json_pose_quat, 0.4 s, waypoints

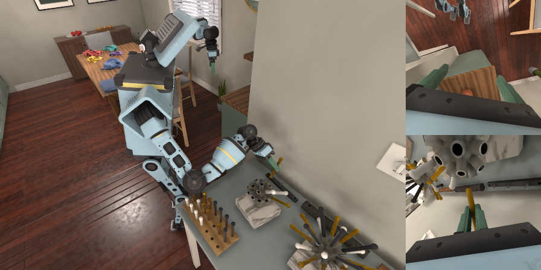R 543 -408 1018, 56 -46 -69, -12 78 -62, 10. L 341 291 1216, 0 0 -100, 0 100 0, 110. Base. Camera 215 -1002 1742, 2 77 -64, 100 -7 -6
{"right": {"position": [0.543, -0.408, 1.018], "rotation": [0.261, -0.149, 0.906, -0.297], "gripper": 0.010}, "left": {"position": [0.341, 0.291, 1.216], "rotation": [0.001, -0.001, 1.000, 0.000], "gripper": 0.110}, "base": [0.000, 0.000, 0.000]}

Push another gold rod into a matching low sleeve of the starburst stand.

{"right": {"position": [0.554, -0.397, 0.987], "rotation": [0.150, -0.178, 0.915, -0.328], "gripper": 0.000}, "left": {"position": [0.340, 0.291, 1.216], "rotation": [0.000, 0.000, 1.000, 0.000]}}
